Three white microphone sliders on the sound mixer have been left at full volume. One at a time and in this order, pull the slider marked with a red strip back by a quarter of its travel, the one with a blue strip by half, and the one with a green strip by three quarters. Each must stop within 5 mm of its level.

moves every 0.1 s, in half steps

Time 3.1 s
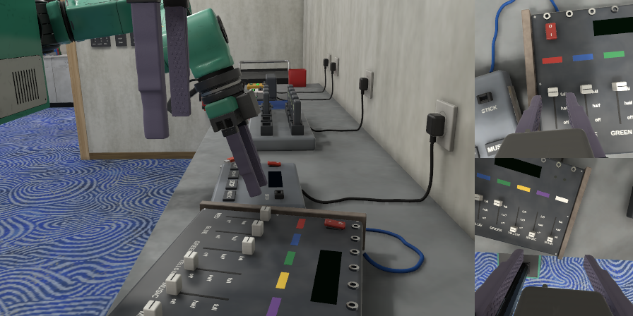C516 R481522344500600500491500400080e408460329 L503562408533594492474500404031e459491483

hold
L499500503
hold
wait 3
L498496505
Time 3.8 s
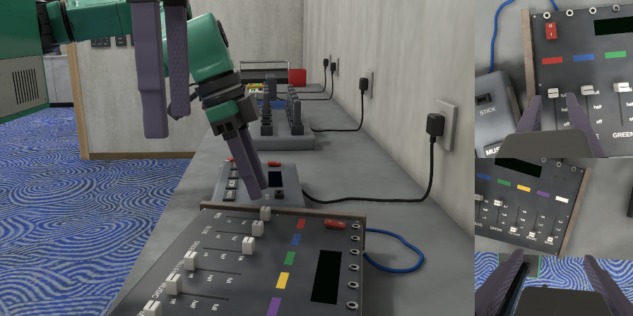C516 R481522344500600500491500400080e408460329 L504563408533594491474500404031e459492483

hold
hold
L498502501
L503520501
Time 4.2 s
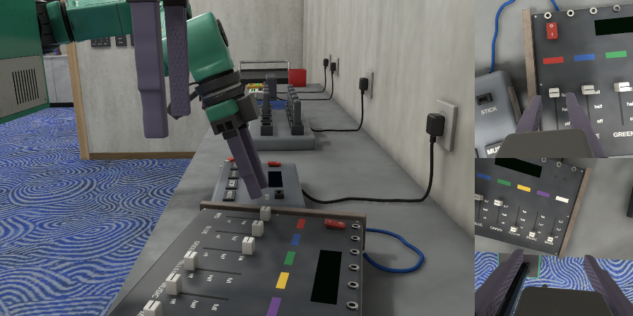C516 R481522344500600500491500400080e408460329 L504563409533594491474500404031e459492483

L509538500e503514488
L511540500
L508530499
R496498502 L503516501
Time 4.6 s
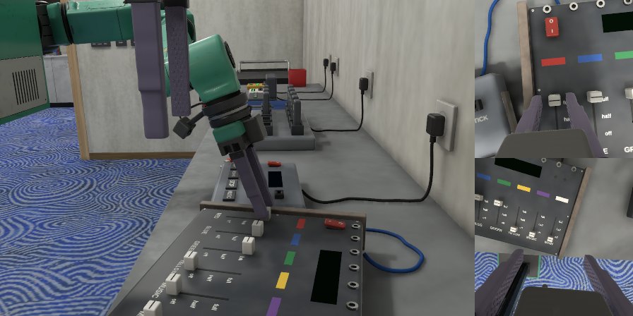C516 R481522344500600500491500400080e408460329 L506570408533594491474500404031e459496481

hold
hold
hold
L498498501500500500468
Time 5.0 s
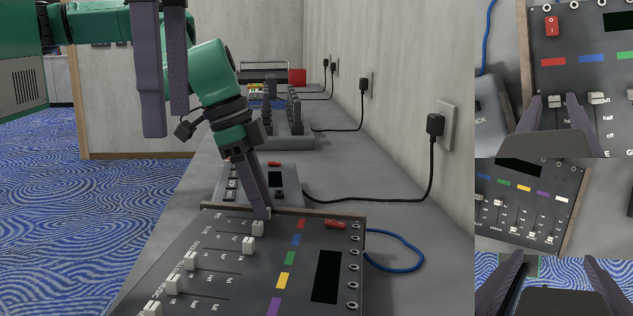C516 R481522344500600500491500400080e408460329 L506572408533594491474500404031e460496481

hold
hold
hold
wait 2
L497498503
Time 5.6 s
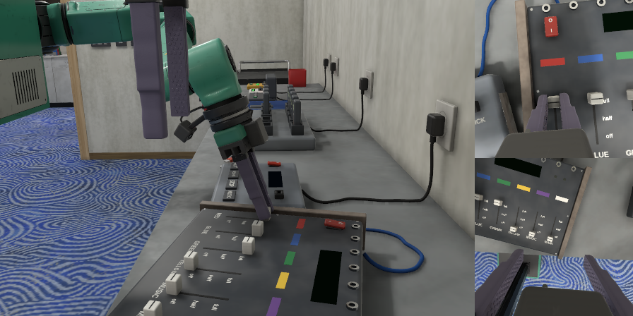C516 R481522344500600500491500400080e408460329 L506572408533594491474500404015e460496480

L490498507
L484498507
L482498508
L484498507
